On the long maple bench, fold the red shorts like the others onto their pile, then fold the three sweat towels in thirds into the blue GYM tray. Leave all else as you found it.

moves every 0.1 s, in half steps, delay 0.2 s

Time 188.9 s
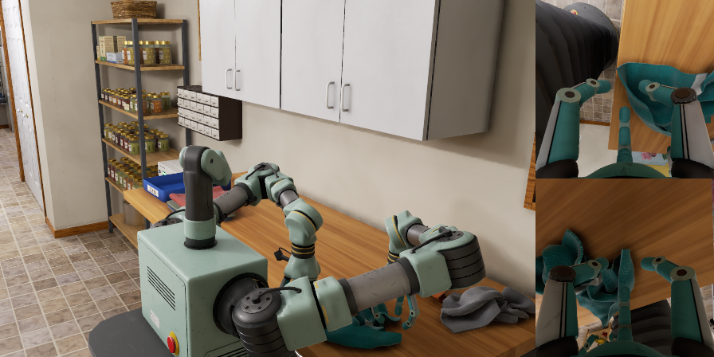C516 R577670533500600500456500410053t500465646i530517647m470517647e581597463 L519670544500600500532500595046t500531646i527484646m473484646e493603608

hold
R498496497500494500500t500497500i503501500m497502500
R501498494500486500500 L497500500e499496498
R503500493499476498500 L497502500
R504502492499470498500 L497504500
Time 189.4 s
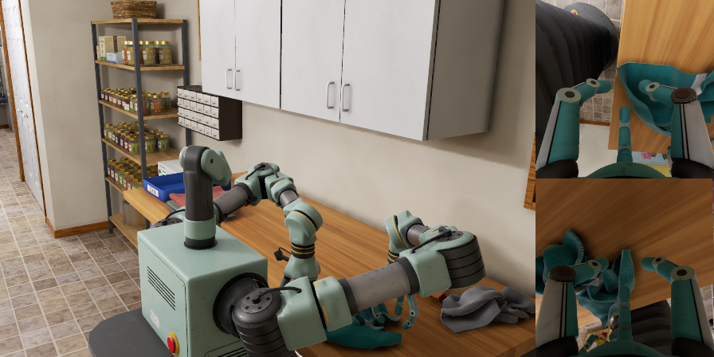C516 R577670533500600500457500410054t500465646i530518647m470517647e581597463 L519670544500600500532500595046t500531646i527484646m473484646e493603608

R504506492500466500500 L497506500
R504508492500464500500 L497510500
R503510493500464500500 L497512500
R501510494500466500500 L497512500
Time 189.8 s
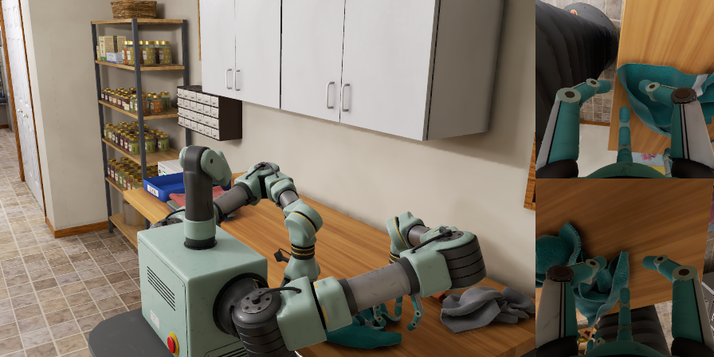C516 R578671532500600500471500404059t500462646i533518647m467519647e581597463 L519671544500600500532500595046t500531646i527484646m473484646e493602608

R498514497500474500500 L497512500
R496516498500482500500 L497514500
R497520500 L497518500
R497524500 L497522500
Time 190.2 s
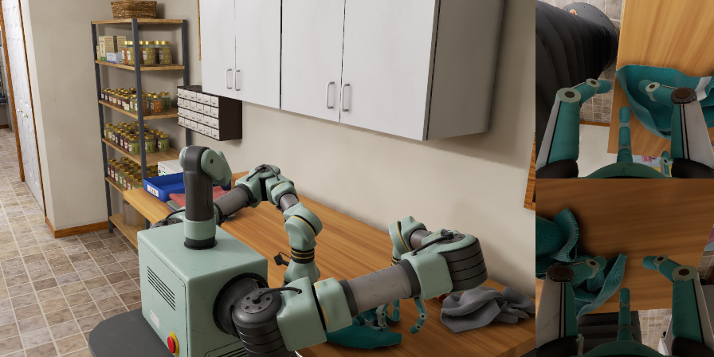C516 R579673531500600500495500400060t500462646i533518647m467519647e582598462 L519673544500600500532500595046t500531646i527484646m473484646e493604609

R497528500 L499526498
R497532500 L499528498
R499528498 L497524500
R499520498 L497516500
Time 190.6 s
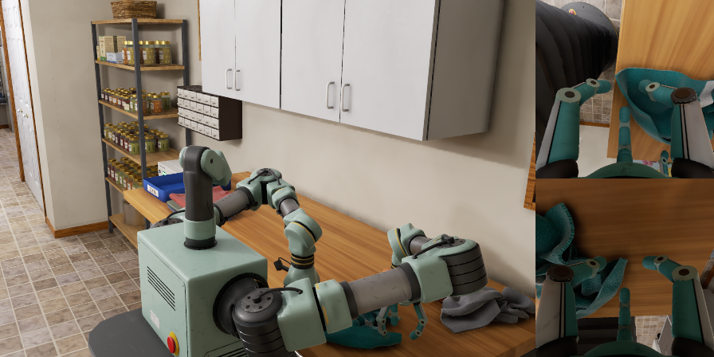C516 R579677531500600500499500400060t500462646i533518647m467519647e582601463 L519677544500600500532500595046t500531646i527484646m473484646e494607609

R497510500 L497508500
hold
hold
hold
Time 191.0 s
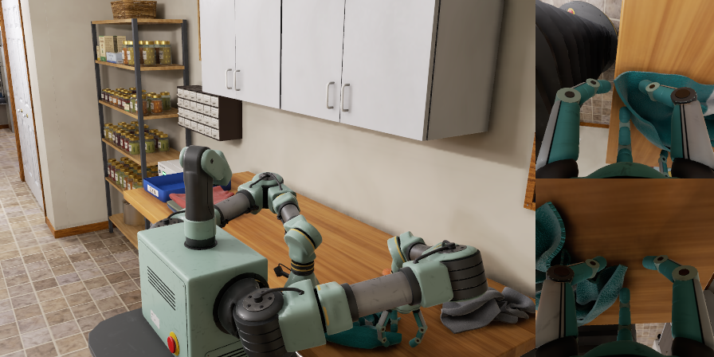C516 R579683531500600500498500400060t500462646i533518647m467519647e583604463 L519682544500600500532500595046t500531646i527484646m473484646e495610609

hold
Rt500505500i495498500m505497500 Lt500496500i497502500m504502500
hold
Ri495498500 Lt500496500
Rt500504500i495497500m505497500 Lt500496500i497502500m504502500
Rt500504500i495497500m505497500 Lt500496500i497502500m503502500
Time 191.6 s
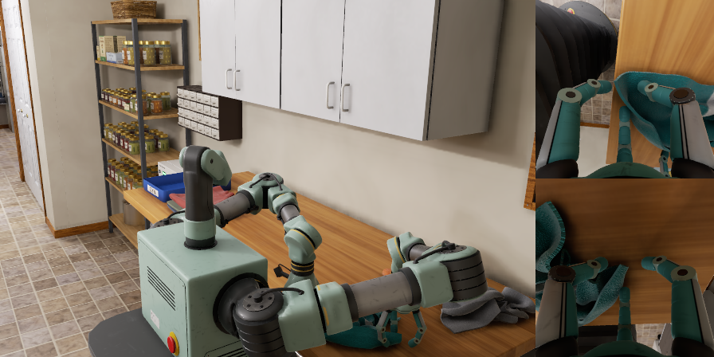C516 R579683531500600500498500400056t500464646i531518647m469518647e583604463 L519682544500600500532500595044t500530646i526485646m474485646e495610609

Rt500504501i495497500m505497500 Lt500496500i497502500m503502500
Rt500504501i495497500m505497500 Lt500496500i497502500m504502500
Rt500505500i495497500m505497500 Lt500496500i497502500m504502500
Rt500506500i495497500m505497500 Lt500496500i497502500m504502500
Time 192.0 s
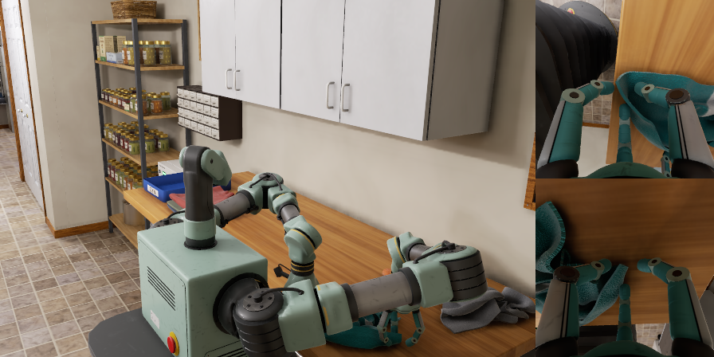C516 R579683531500600500498500400042t500470647i525514647m475514647e583604463 L519682544500600500532500595033t500524646i522487646m479487646e495610609

Rt500506500i495497500m505497500 Lt500496500i497502500m504502500
Rt500506500i495497500m505497500 Lt500496500i497502500m504502500
Rt500506500i495497500m505497500 Lt500496500i497502500m504502500
Rt500506500i495497500m505497500 Lt500496500i496502500m504503500
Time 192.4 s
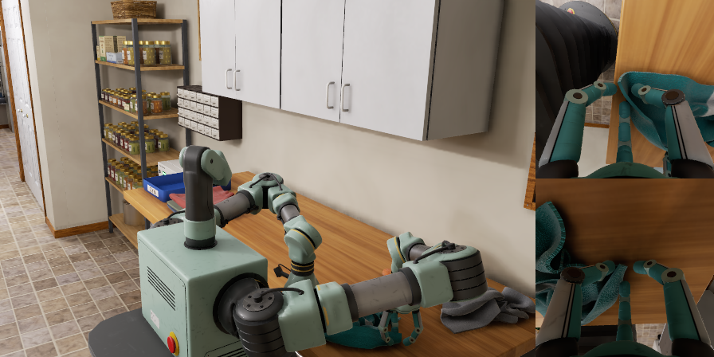C516 R579683531500600500498500400029t500476647i519511647m481511647e583604463 L519682544500600500532500595024t500519646i519489646m483490646e495610609

Rt500506500i495497500m505497500 Lt500496500m504503500
Rt500506500i495497500m505497500 Lt500496500i496502500m504503500
Rt500506499i495497499m505497499 Lt500496500i496502500m504502500
Rt500506499i494497499m505497499 Lt500496500m504502500
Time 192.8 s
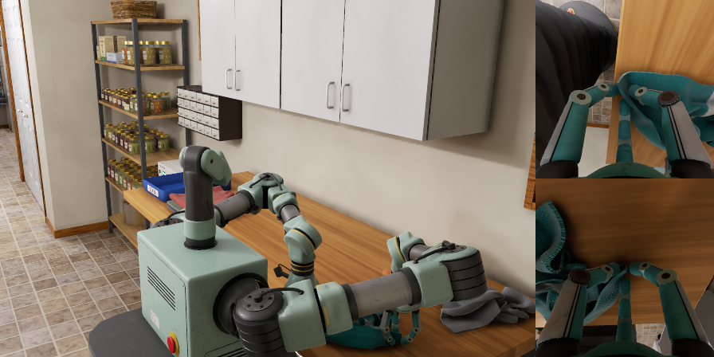C516 R579683531500600500498500400016t500484647i514508647m486508647e583604463 L519682544500600500532500595015t500515646i515492646m487492646e495610609

Rt500506500i495497500m505497500 Lt500496500i496502500m504503500
Ri495497500m505497500 Lt500495500i496502500m505503500
Rt500506499i495496499m505496499 Lt500495500m505503500
Rt500502498i493495498m507495498 Lt500494499i495503500m506504499
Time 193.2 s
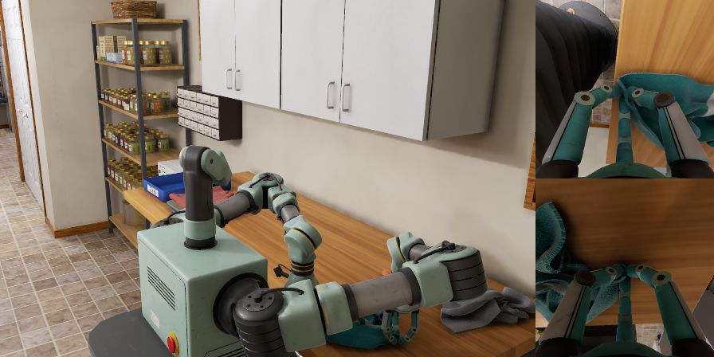C516 R579683531500600500498500400006t500488647i509506647m491506647e583604463 L519682544500600500532500595007t500511647i511493646m491494647e495610609

Ri493495498m507494498 Lt500498498i495504499m503503498
Ri493495498m503497498 Lt500498498i494504499
Rt500513494i489493492m512492492 Li493505498
Rt500521490i480488484m521487484 Li496502498m504503498
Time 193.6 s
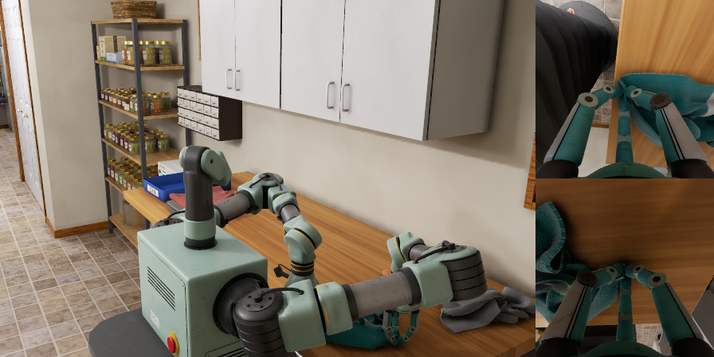C516 R579683531500600500498500400003t500487648i506504648m493505649e583604463 L519682544500600500532500595005t500510648i510494648m492494649e495610609

Rt500527485i473484476m528483476 Lt500489495i487507492m514509492
Ri474483477 Lt500481489i477513483m523514483
Lt500476485i471517476m529517476
hold
Lm528517477
Li472516477
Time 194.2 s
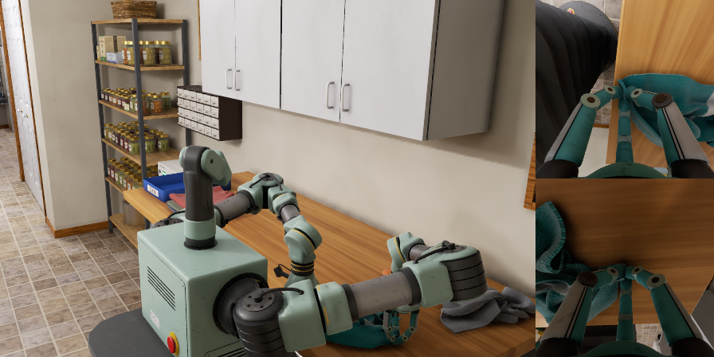C516 R579683531500600500498500400000t500490647i504504647m494506648e583604463 L519682544500600500532500595002t500510647i508495648m493495647e495610609

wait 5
R498484501502506499500 L498486501502496499500
R498468504503512498500 L500470503504492499500
R500446507506522498500 L499450506506488498500
R500432507509528499500 L500438507508486497500
R500426507510528498500 L501432512508490497500
R500424507510524498500 L501430516509498496500
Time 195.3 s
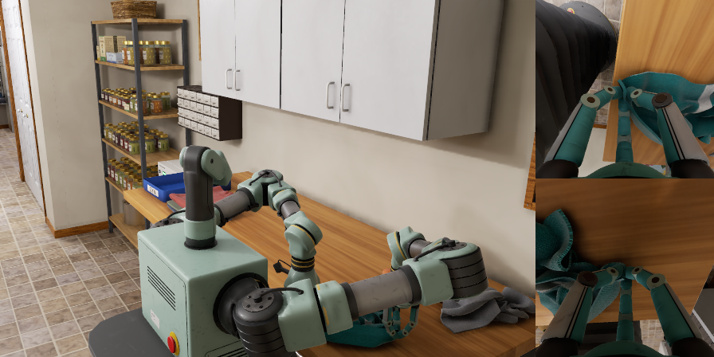C516 R579678532501600502491502400000t500490647i504504647m494506648e583602462 L519677545500600502528498596001t500509647i508495648m494495647e495607608

R502428506510518498500 L504430519512506496500
R502428506512516496500 L506430525512510496500
R501430504514514495500 L508430529514512495500
R500430503513514494500 L510432532514512495500
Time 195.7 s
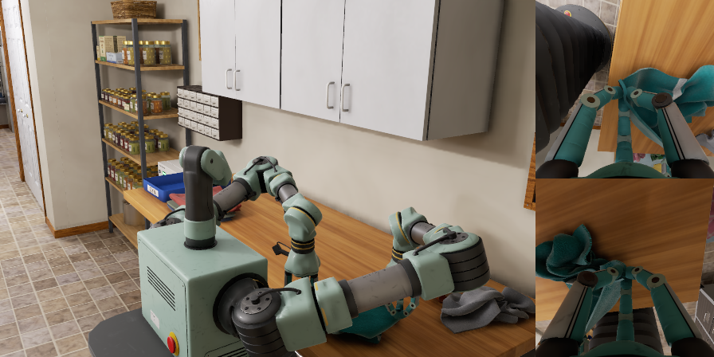C516 R580665533503600508475509403000t500490647i504504647m494506648e581596458 L520665548503600508525491596001t500509647i508495648m494495647e492596607

R500432503511514495500e489468484 L511432534514514495500
R500432503512514496500e488468486 L512432535512514496500
R500432503512514496500 L512430535514514495500
R498432501514512495500 L511430534514514495500
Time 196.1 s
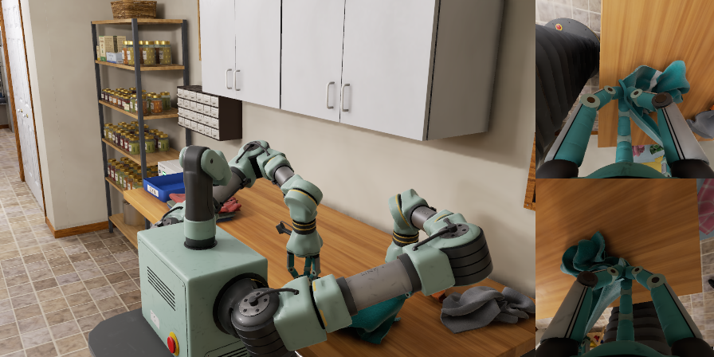C516 R581652534507598516467518407000t500490647i504504647m494506648e579590454 L522652554506598517533482593001t500509647i508495648m494495647e486585606

R497430500514514492500 L510430532514514492500
R495430496515516490500 L511430529515514490500
R492430496515516490500 L508430529516516489500
R491430497515516490500 L508430529516516489500i475517479m525518478
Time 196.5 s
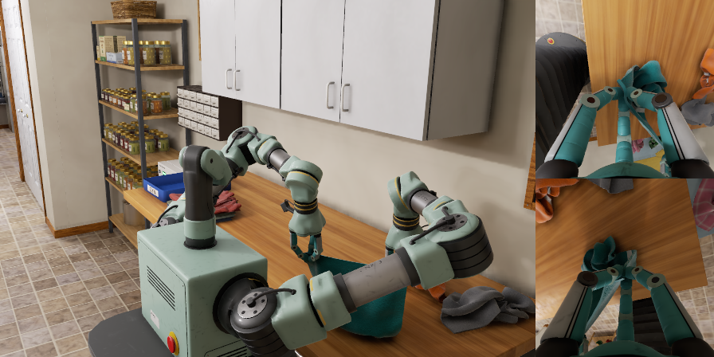C516 R581639535512596524460527413000t500490647i504504647m495506648e577584450 L525639561511596524540474588000t500509646i506495647m494495647e479574604

R489430498515516490500 L509430530516516489500
R488430496515516490500 L509430530515516490500
R488428496516516489500 L509430528516516491500i475517479
R488428496516516489500 L508430526518516490500
